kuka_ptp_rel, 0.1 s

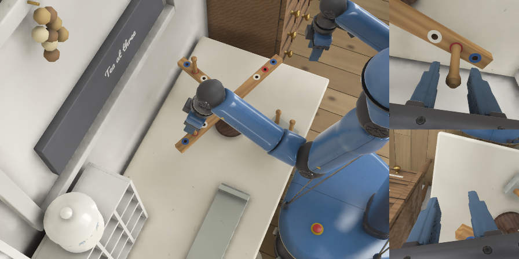R joints -1 -21 137 2 -110 -20, 305 -204 857, 9 3 -100, -38 93 -1, 40. L joints -3 10 109 -1 -101 3, 543 195 882, 30 -1 -95, 0 100 -1, 40. Torso joints 662. Base. Camera 157 808 2239, 24 -39 -89, -90 -42 -6

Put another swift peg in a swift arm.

R: PTP_REL {A1 -3.37, A2 -0.43, A3 -0.14, A4 -0.36, A5 1.15, A6 2.70}
L: PTP_REL {A1 -0.01, A2 0.54, A3 1.23, A4 -0.01, A5 -1.77, A6 -0.01}
